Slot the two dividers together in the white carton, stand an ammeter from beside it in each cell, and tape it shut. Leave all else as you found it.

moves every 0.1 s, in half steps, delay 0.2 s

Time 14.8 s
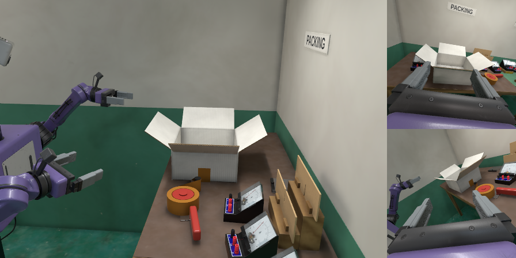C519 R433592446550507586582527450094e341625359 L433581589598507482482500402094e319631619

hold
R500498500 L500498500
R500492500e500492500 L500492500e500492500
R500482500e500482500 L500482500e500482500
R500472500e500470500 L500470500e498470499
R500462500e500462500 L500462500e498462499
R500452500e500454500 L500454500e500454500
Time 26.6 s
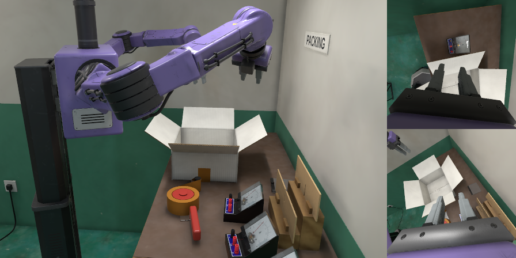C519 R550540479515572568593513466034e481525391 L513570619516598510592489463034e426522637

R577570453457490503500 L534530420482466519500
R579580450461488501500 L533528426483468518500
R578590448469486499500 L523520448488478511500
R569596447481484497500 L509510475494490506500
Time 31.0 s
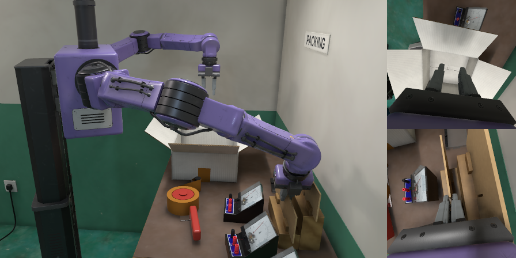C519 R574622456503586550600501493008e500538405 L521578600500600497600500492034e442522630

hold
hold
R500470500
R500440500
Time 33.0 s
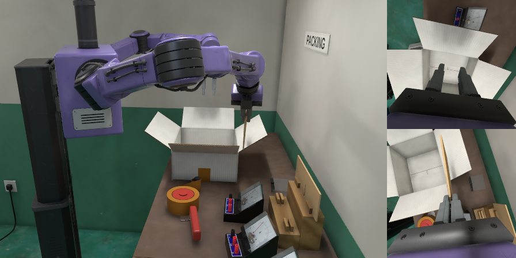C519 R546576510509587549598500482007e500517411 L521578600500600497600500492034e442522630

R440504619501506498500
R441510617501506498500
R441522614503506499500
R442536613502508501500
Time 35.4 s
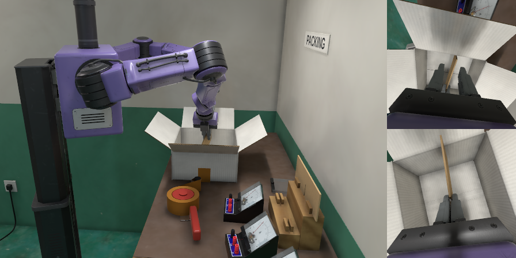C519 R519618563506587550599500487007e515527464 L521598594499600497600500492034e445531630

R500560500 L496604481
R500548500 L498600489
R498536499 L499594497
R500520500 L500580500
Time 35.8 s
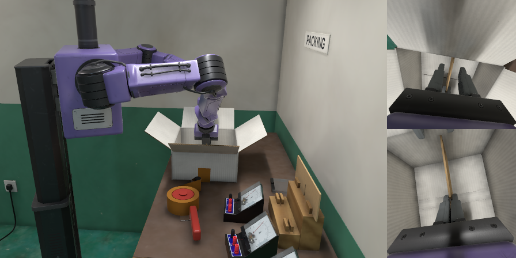C519 R518630563504587550600500492007e515535466 L521617590499600497600501492034e449540629

R500508500 L500564500
L500538500
hold
hold
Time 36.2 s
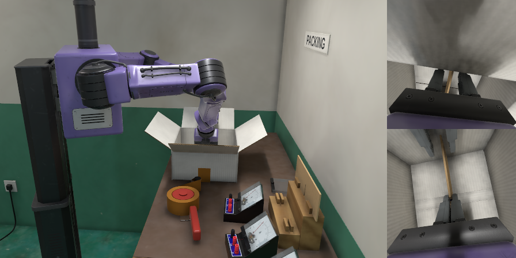C519 R518632563504587550600500492007e515536467 L521630590499600496600500492034e450545627

L500500500500498500497
hold
L500498500500498500497
R500500500500498500500 L500498500500500500497
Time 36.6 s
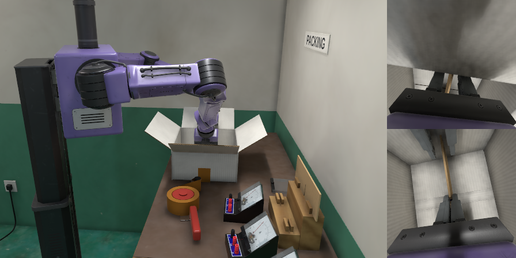C519 R518632563504587550600500492007e515536467 L521630590499600496600500493031e450546627

L500498500500500500497
L500500500500500500497
L500500500500500500497
L500500500500500500497
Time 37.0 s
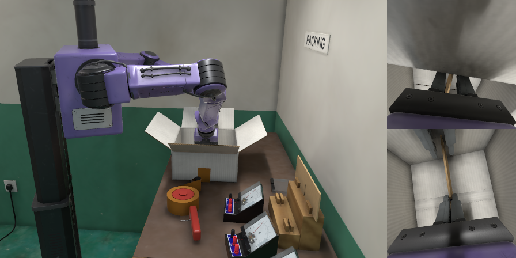C519 R518632563503587550600500493007e515536467 L521630590499600496600500493025e450545627

L500500500500500500497
L500500500500500500497
L500500500500500500497
L498500499500500500497
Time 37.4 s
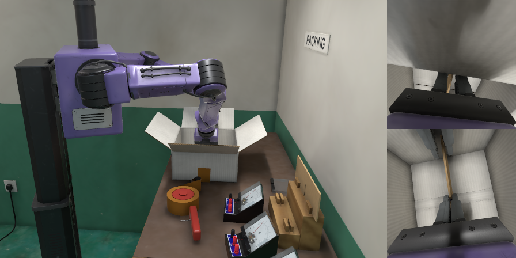C519 R518632563503587550600500493007e515536467 L521630590500600496600500493019e450545627

L498500499500500500497
L500500500500500500497
L500500500500500500497
L500500500500500500497
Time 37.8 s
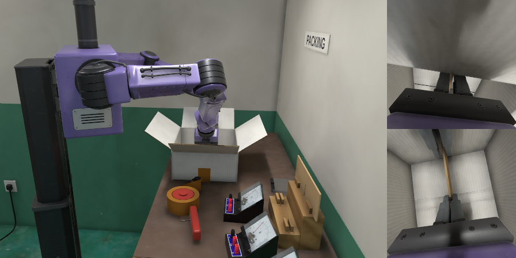C519 R518632563503587550600500493007e515536467 L520630590500600496600500493013e450546627

L500500500500500500497
hold
L500500500500500500497
hold
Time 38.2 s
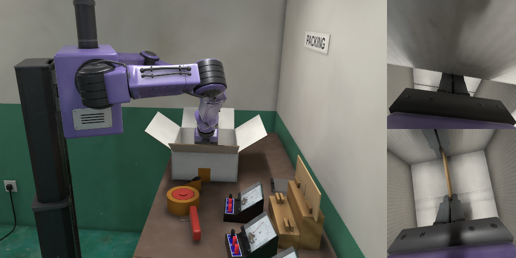C519 R518632563503587550600500493007e515536467 L521630590500600496600500493008e450546627

hold
hold
R500500500500500500527
hold
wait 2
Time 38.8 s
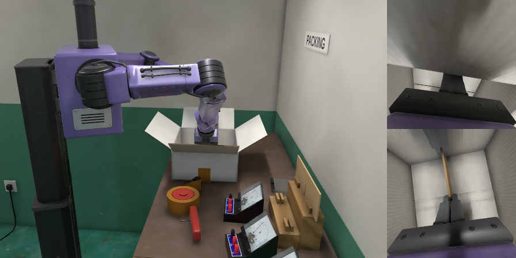C519 R518632563503587550600500493032e515536467 L521630590500600496600500493003e450546627

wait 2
R500456493
R501414484
R516398462
R528414440
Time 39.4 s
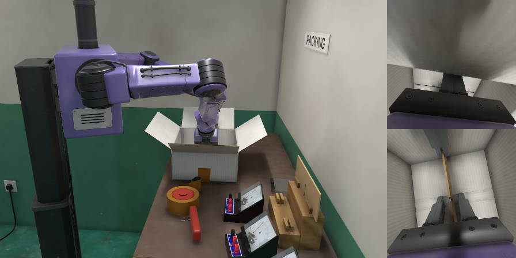C519 R519628562503586550600500493034e515532464 L521630590499600496600500493003e450545627

R546432417
R556442402
R561450394
R562450392
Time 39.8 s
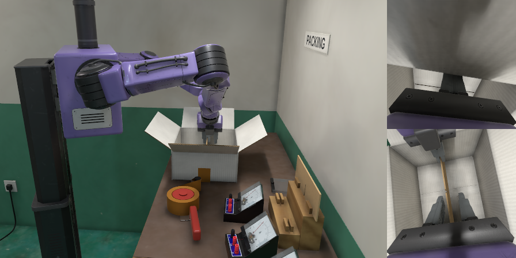C519 R524613551504586550600500493034e515524448 L520630590500600496600500493003e450546627

R561452394
R561452394
R561452394
R562452392
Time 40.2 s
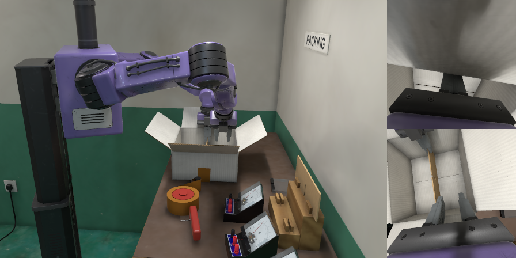C519 R535604533504586550600500493034e511523429 L521630590499600496600500493003e450546627

R564452394
R565454392499502502500
R565458392
R564462389
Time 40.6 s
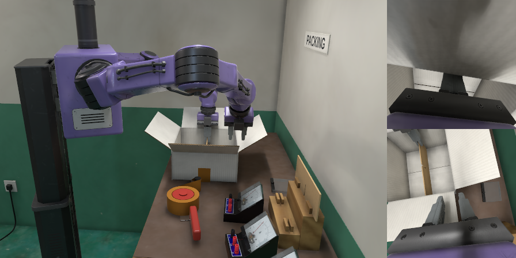C519 R547596514504586550600500493034e505523414 L521630590500600496600500493003e450546627

R565468387
R565472387
R565476387
R567476389
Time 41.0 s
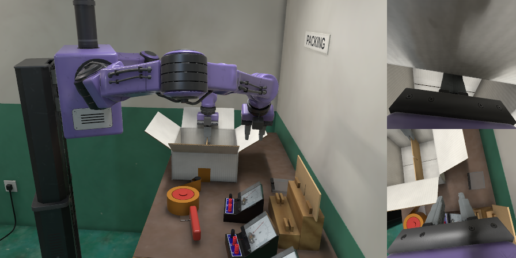C519 R558589494504586550600500492034e499525406 L521630590500600496600500493003e450546627

R567476389
R567476389498500499500
R564476389
R564476389
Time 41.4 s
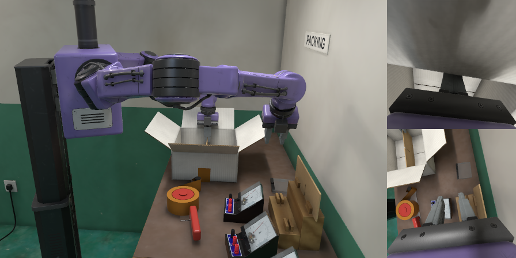C519 R570585474504586550600500492034e497526403 L521630590500600496600500493003e450546627

R566476390
R563476395
R543484428
R521492466
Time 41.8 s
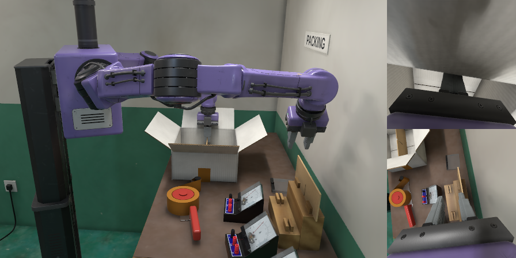C519 R582580454504586550600500492034e499526406 L521630590500600496600500493003e450546627

hold
hold
hold
R501532503
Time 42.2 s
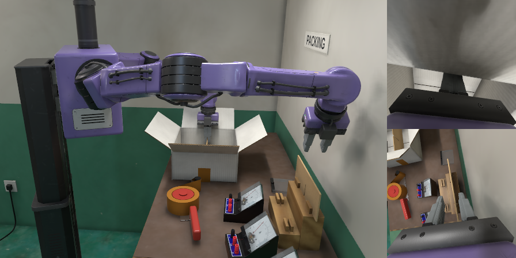C519 R586579447504587550600500492034e501526408 L521630590500600496600500493003e450546627

R504562505
R504586508
R504588508
R502588508
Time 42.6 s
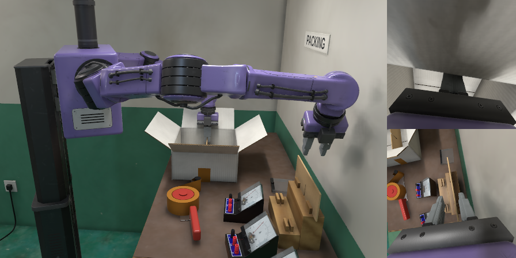C519 R586585448504587550600500492034e502529409 L520630590500600496600500493003e450546627

R502582508
R501570506
R501556503
R500534500
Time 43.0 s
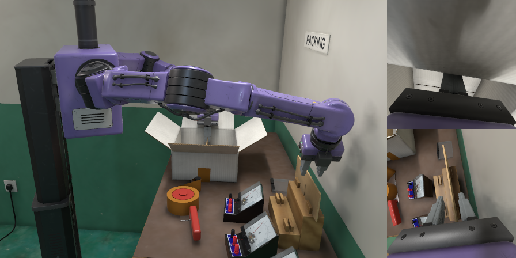C519 R587601449504587550600500492034e504535411 L521630590500600496600500493003e450546627

hold
hold
R500500500500500500497
hold
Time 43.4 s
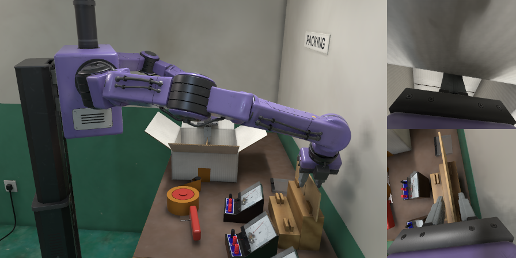C519 R587607449504587550600500492034e505536411 L521630590499600496600500493003e450546627

R500500500500500500497
R500500500500500500497
R500498500500500500497
R500498500500500500497
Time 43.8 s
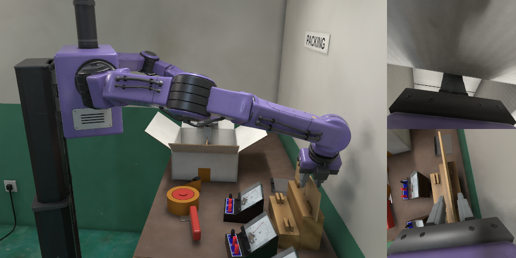C519 R587607449504587550600500492028e505536411 L521630590500600496600500493003e450546627

R500500500500500500497
R500500500500500500497
R500500500500500500497
R499500502500500500497
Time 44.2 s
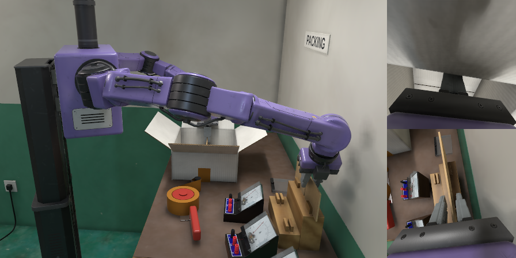C519 R587607449504587550600500492022e505536411 L521630590500600496600500493003e450546627

R499500502500500500497
R500500500500500500497
R500498500500500500497
R500500500500500500497
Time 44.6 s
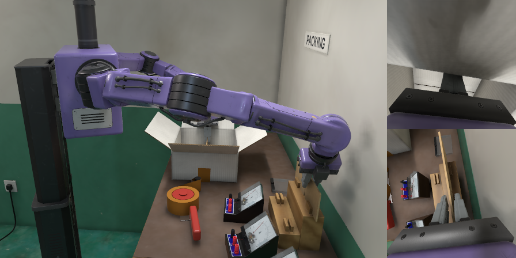C519 R587607449504587550600500492016e505536411 L521630590500600496600500493003e450546627

R500500500500500500497
R500500500500500500497
R500498500500500500497
hold
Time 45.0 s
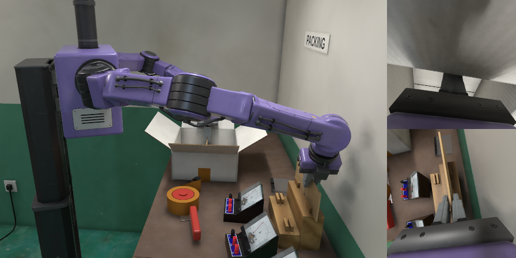C519 R587607449504587550600500492010e505536411 L521630590500600496600500493003e450546627

R500500500500500500497
hold
hold
hold
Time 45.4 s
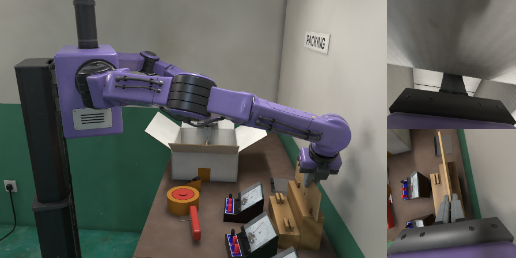C519 R587607449504587550600500492007e505536411 L521630590500600496600500493003e450546627

R500472500
R498444503
R488426518497506501500
R474428538496512502500
R457438565493522503500e467456466
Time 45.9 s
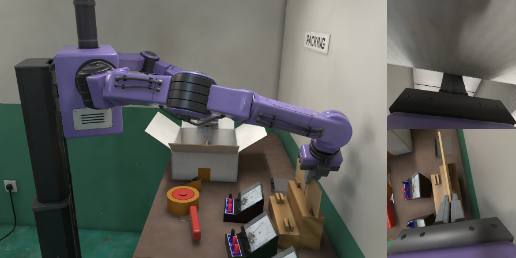C519 R587601450504587550600500492007e503533410 L521630590499600496600500493003e450546627

R444448583492528504500
R437454595492534504500
R435456598492534504500
R435456598493536503500
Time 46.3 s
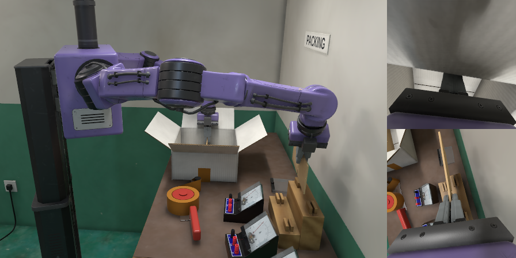C519 R579590461509589545598501478007e498526404 L521630590500600496600500493003e450546627

R435456601493536503500
R435456601495536504500
R435458598496536502500
R433460600497536501500
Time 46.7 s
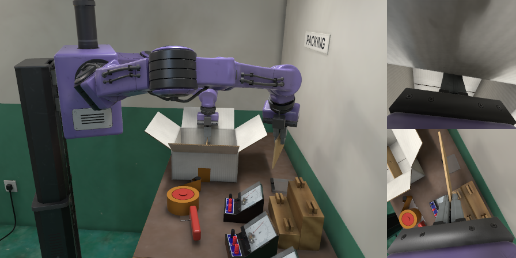C519 R568582479517591538590501457007e496519404 L521630590499600496600500493003e450546627

R433466600497536501500
R434476603497538501500
R433486604498538499500
R432498606499538497500
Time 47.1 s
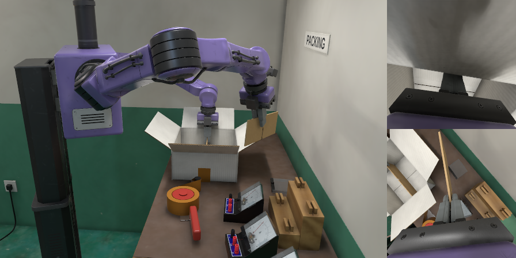C519 R556576497524592531579500438007e498511412 L521630590500600496600500493003e450546627

R431508603499538497500
R431518603502538497500
R432526601502538497500
R433536600503536495500
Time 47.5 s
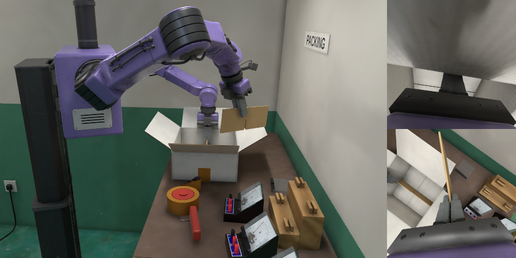C519 R544575516532592523562498422007e502502428 L521630590500600496600500493003e450546627

R435540598503536495500
R435544598504534493500
R435544598504534493500
R435544598506534492500
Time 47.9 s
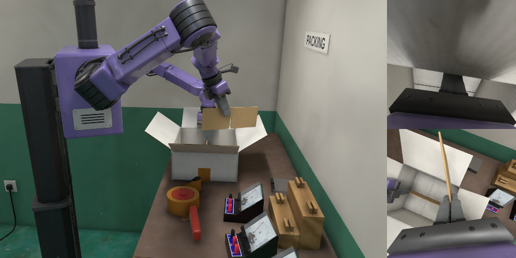C519 R532582534539591516543497410007e505500451 L521630590499600496600500493003e450546627

R435544598506534492500
R436546596506534492500e467524639
R439544592506532492500
R458530563504522493500
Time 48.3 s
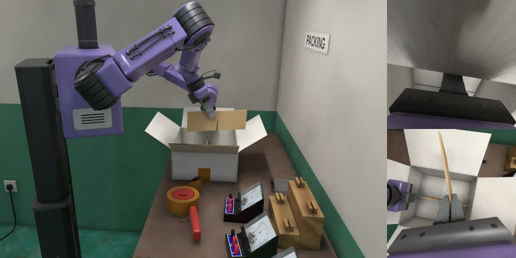C519 R520590551546588509522498403007e502503476 L521630590499600496600500493003e450546627

hold
hold
hold
R501500498
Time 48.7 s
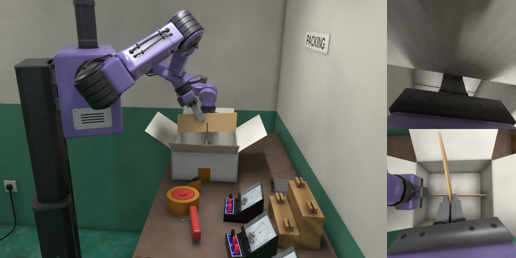C519 R513595562550587504510499400007e498506487 L520630591500600496600500493003e450545627

hold
R499516502
R502544501501502498500
R502566501501510498500
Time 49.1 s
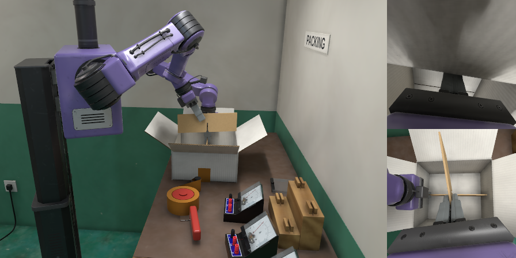C519 R513595562549587505510500401007e498506487 L521630590500600496600500493003e450546627

R502570504501522498500
R501560506501526498500
R501550506502524501500
R502542501502516501500
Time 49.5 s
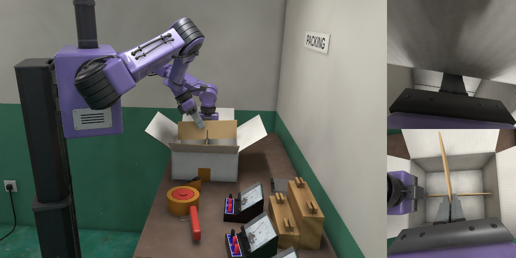C519 R513606562550586501502500400007e498514493 L521630590500600496600500493003e450546627

R504540498
R506540494e511538505 L503502499500500500500
R506544494e516546501
R505564496e516556501
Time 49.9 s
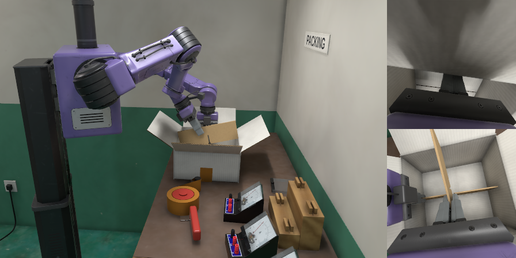C519 R513612563552585498494501400007e497518496 L520630590500600496600500493003e450545627

R505588496e516572506
R507504504499500502500 L507506504499500502531
hold
hold
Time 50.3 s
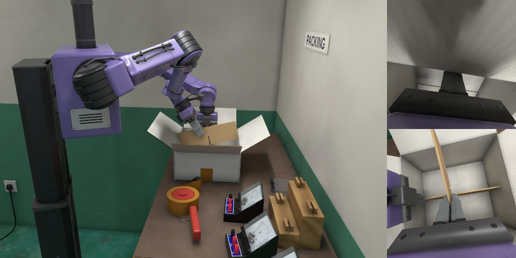C519 R513612563552585498494502400007e499520496 L520630590500600497600499493006e450546627

hold
hold
hold
hold
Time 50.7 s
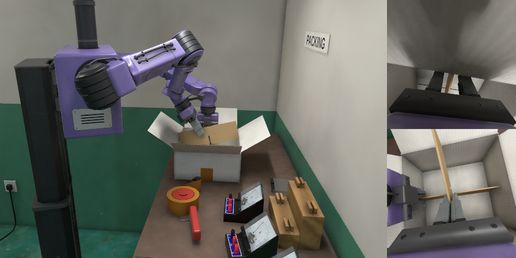C519 R513612564553585499494502400007e498520496 L520630590500600496600500493034e450546627

hold
R503486499 L502500501500500500497
R503470499
R503456499501496506500 L502500501500500500497
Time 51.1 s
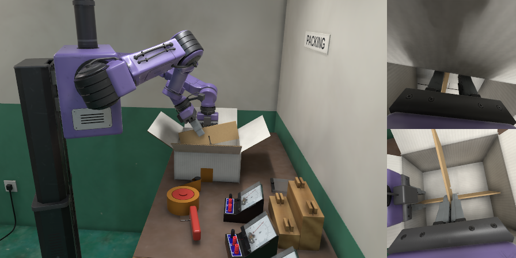C519 R513612564553585498494502400007e498519496 L520630590500600496600500493033e450546627

R502454494499492509500
R499462490498482518500 L498500499500500500497
R503468488497476522500 L499500497
R504474486497472527500 L507500497500502500497
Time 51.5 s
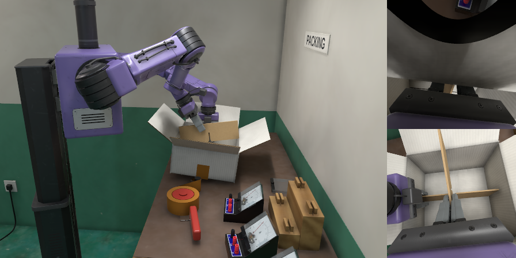C519 R514605563549587500497501400007e500515491 L521630591500600496600500493025e450546627

R504478486496472528500 L513500499
R501484488498478521500 L517502499501502498497
L516502498
L511500498500502500497
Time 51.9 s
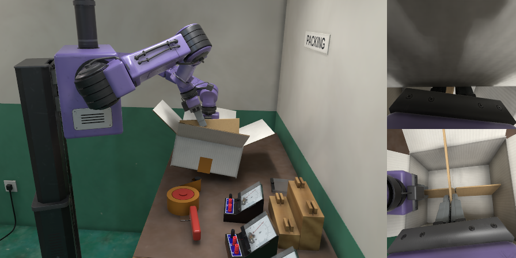C519 R515601561534594505514500401007e505514482 L522630590500600496600500492019e451546626

hold
L500500500500500500497
L500500500
L500500500500500500497
